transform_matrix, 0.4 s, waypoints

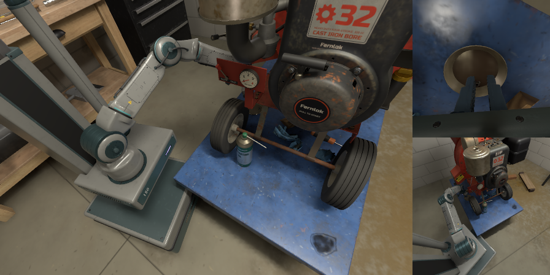R 457 564 66, 21 8 -97, -20 98 4, 17. Base. Camera 580 -220 775, -31 54 -78, 94 32 -15
matrix: -0.957 -0.202 0.207 0.457 -0.189 0.979 0.082 0.564 -0.219 0.040 -0.975 0.066; gripper: 0.017
base: 0.000 0.000 0.000

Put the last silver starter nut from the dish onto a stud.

matrix: -0.948 -0.290 0.130 0.492 -0.294 0.956 -0.006 0.561 -0.123 -0.044 -0.991 0.063
base: 0.000 0.000 -0.001
